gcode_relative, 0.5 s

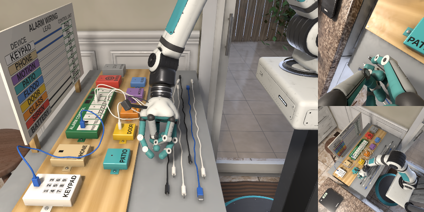R 496 205 932, 6 63 -77, -42 -69 -59, 21, tips 0 32 88, 14 -4 147, -3 -9 127, -9 12 146, 17 4 104. Base. Camera 462 738 1377, 4 -87 -49, -100 -4 -1

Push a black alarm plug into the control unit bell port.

G91 G1 X-26.5 Y-3.3 Z-38.3 A-1.0 B8.3 C-5.5 S25.8
